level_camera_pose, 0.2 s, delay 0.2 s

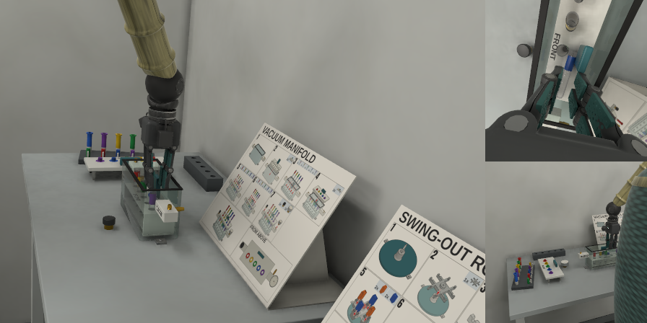R -157 453 1327, -1 100 -1, 93 1 37, 21. Camera 576, 3 28 96, 99 -10 0
R461613582499600499593501537021

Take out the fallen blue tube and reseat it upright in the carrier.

R461616582
